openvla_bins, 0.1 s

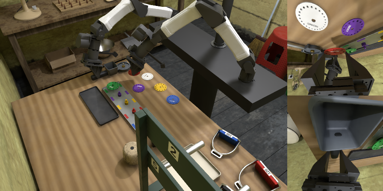R -255 -112 1302, -23 92 33, 50 40 -77, 30. L -48 -134 1238, -64 55 53, -5 66 -75, 64. Camera 823, -3 -73 -68

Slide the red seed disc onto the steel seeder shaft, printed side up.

128 128 128 128 128 128 99 121 121 137 128 138 137 183
